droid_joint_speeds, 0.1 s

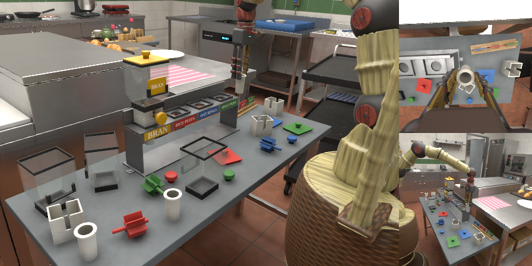R joints 19 21 17 78 0 64 -23, 640 -210 239, 0 0 -100, 6 -100 0, 46. Torso joints 110. Base. Camera -149 815 566, 64 -64 -43, -70 -72 3

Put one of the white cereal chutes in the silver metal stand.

[-0.23, -0.11, -0.08, -0.01, 0.00, 0.20, 0.23, 0.67, 0.000, 0.000, 0.000, 0.00]
